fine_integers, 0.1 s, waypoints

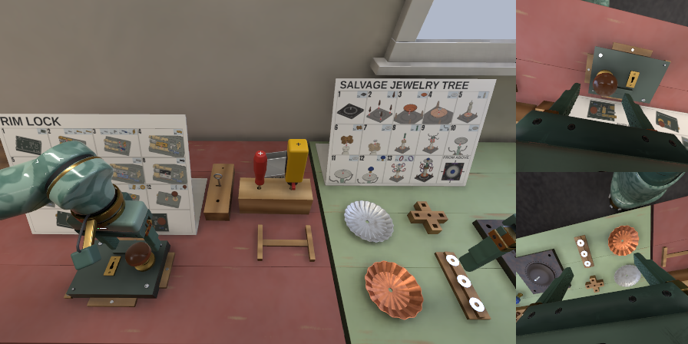R 298 -370 220, 0 0 -100, 0 100 0, 110. L 376 249 115, 0 0 -100, 5 100 0, 76. Base. Head 0 48. Camera 163 0 565, 67 0 -74, 0 -100 0
29768,-36958,21974,3,-31415,-23,11000,37605,24851,11471,720,31380,-71,7629,0,0,0,-5,8378

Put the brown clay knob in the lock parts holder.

29799,-36983,21941,3,-31412,-8,11000,37320,25427,11196,194,31389,27,7681,10,-37,3,-36,8392
